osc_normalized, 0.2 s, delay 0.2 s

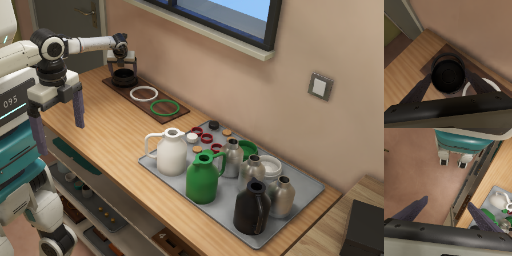R 371 -34 435, 0 0 -100, 0 100 0, 128. L -102 867 81, -24 41 -88, 87 50 0, 106. Base. Camera 1063 -668 1107, -36 73 -58, 88 47 5

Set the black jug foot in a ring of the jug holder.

[0.000, 0.000, 0.000, 0.000, 0.000, 0.000, -1.00, -0.057, 0.100, -0.047, 0.000, 0.000, 0.013, -0.53, 0.000, 0.000, 0.000]
